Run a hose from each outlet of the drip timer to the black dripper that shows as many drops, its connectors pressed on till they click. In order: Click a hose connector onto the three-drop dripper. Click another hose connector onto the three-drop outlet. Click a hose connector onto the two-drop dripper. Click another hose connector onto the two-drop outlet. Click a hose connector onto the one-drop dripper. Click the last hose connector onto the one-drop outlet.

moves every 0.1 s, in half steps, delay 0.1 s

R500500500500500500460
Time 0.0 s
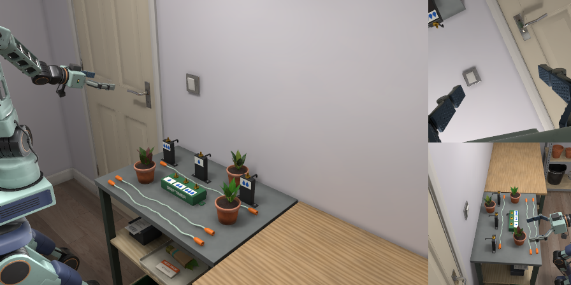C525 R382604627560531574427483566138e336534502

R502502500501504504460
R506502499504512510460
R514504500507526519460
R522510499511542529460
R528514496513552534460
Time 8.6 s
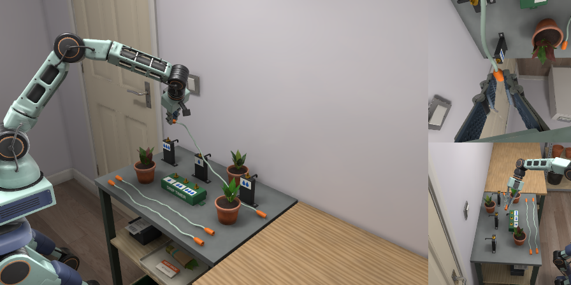C525 R455628596487579560437540433017e381550541

R468428515493484467500
R465446524493484467500
R460458530493484467500
R461476536493484467500
R462488542491484467500
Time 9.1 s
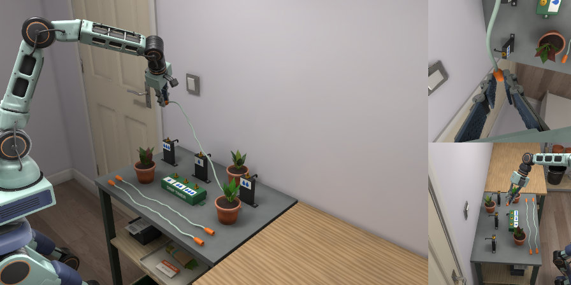C525 R447615601502584555459551424017e365541537

R462502544489486469500
R465512546489486469500
R469524549489484467500
R473534549487484468500
R477546550485484470500
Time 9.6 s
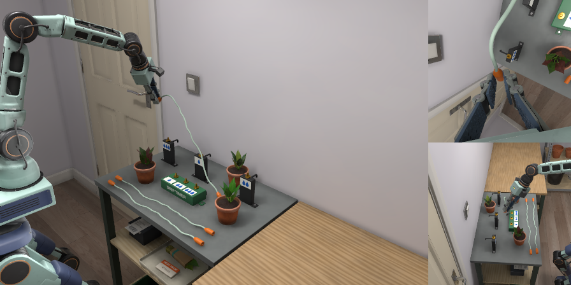C525 R437619615522586546489549414017e351537535

R483556549485486470500
R489566548485484470500
R495570545485484470500
R504578540485486470500
R510582537483486470500
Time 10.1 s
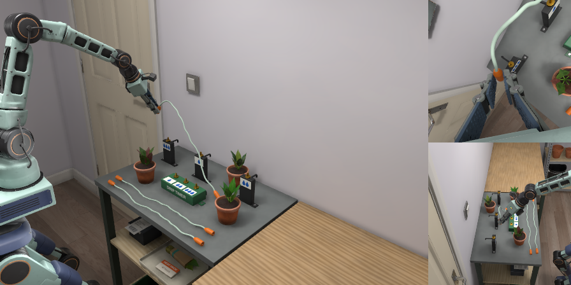C525 R435635627538584539512537408017e350539543

R517582530483486470500
R520584523481486471500
R521576515482486473500
R520568511480488473500
R517550505482490476500
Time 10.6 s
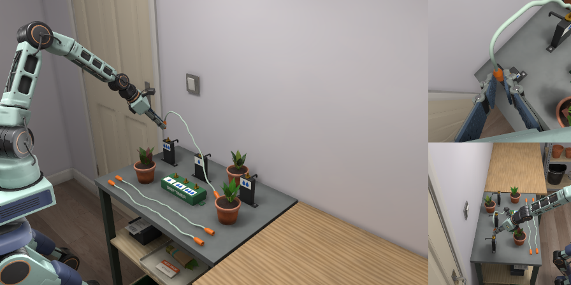C525 R439657634555577532532515407017e347549565

R510532502487492482500
R506518497490494487500
R504508497495498493500
R502504500497500496500
hold
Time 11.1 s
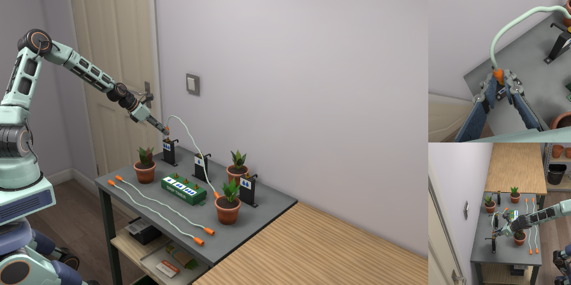C525 R441663634563573528539502408017e340558577

hold
hold
R500506498498500500500
R502514498
R502518500498500502500
R502518500
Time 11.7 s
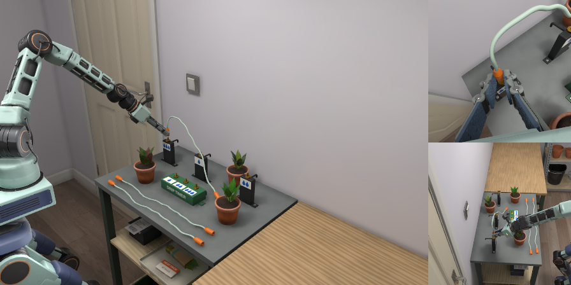C525 R442665634563573527539501408017e340559579

R500518500
R500516500
R498512498
hold
hold
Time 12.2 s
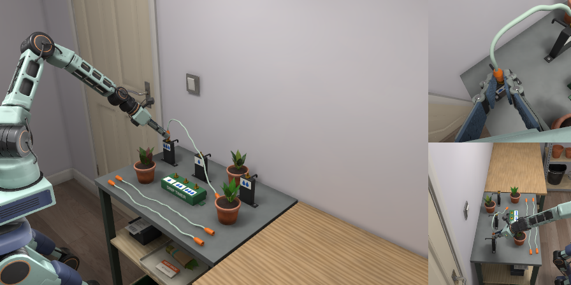C525 R442668634563573527539501408017e340561581

hold
R498524498
R497538496497500505500
R495546495495500507500
R495554493493500509500
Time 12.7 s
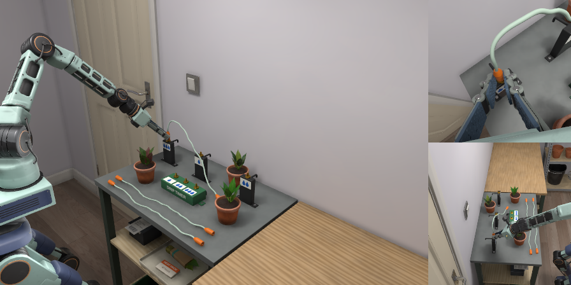C525 R442669634563572528539502408017e340562582

R493552493
R493544493
R495532495493500507500
R497516496495500505500
R500506498
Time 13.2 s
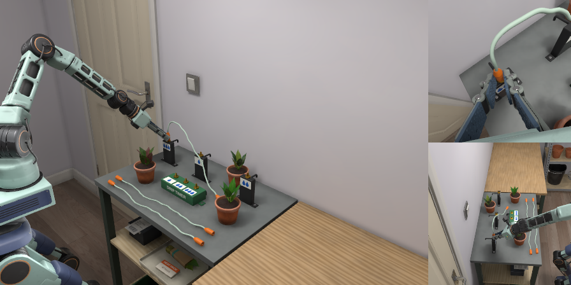C525 R442670634563572528539502408017e340563582

R500498498
R500496498498500502500
hold
hold
R500498500500500500512
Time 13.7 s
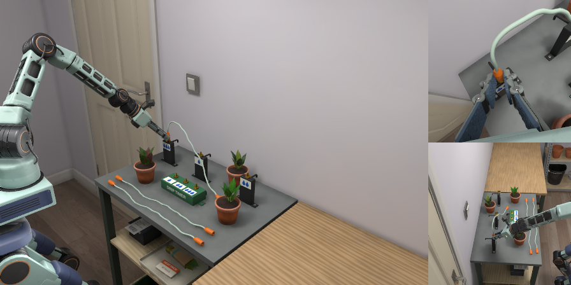C525 R442670634562574527539501408017e341561581

R500500500
hold
hold
hold
hold
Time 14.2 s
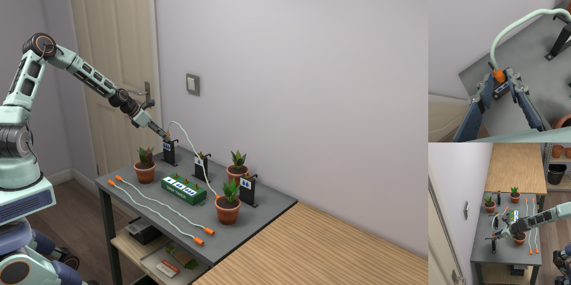C525 R442670634562574527539501408029e341561581

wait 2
R495494497496498499500
R491486491490492500500
R485478484482486499500
R488474474475482498500
R494476460471478498500
R504480449472478500500
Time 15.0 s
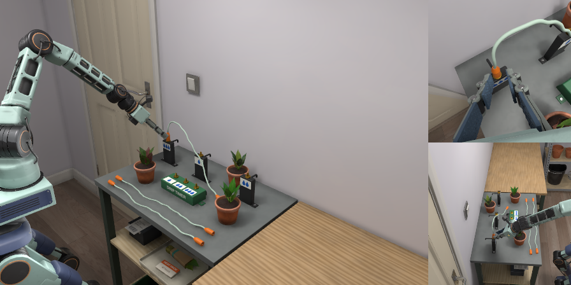C525 R439665630560577522549487414029e341555575

R519486438472478500500
R528490433472476500500
R540494429474476502500
R549498428474476502500
R556502429472476502500
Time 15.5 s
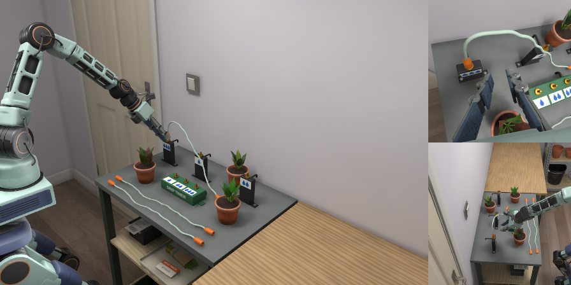C525 R446662612556582515566467433029e353549563

R558506432474476502500
R563510434474476504500
R563514436474476504500
R562518440474476504500
R562520440474474504500
